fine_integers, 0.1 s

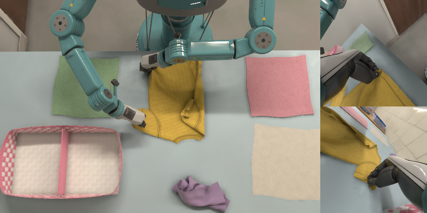R 600 -173 796, 4 8 -100, 42 90 9, 0, tips 15 41 125, 22 49 125, 4 49 125. L 381 -125 794, 0 2 -100, -4 100 2, 0, tips 16 -42 122, 22 -56 124, 4 -53 123. Base. Camera 843 -85 2042, -23 0 -97, 0 100 0
59951,-17287,79595,6769,30424,1298,0,1495,4079,12493,2245,4936,12541,405,4939,12514,38068,-12464,79356,573,-31395,-322,0,1647,-4244,12170,2157,-5568,12419,427,-5280,12280,0,0,0

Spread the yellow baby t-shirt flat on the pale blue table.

59950,-17272,79331,6761,30442,1292,25,1909,7381,10849,1859,2820,11484,491,3908,11916,38041,-12372,79041,558,-31383,-398,0,1847,-6544,11070,1957,-3768,11619,425,-4778,12097,-2,-7,1
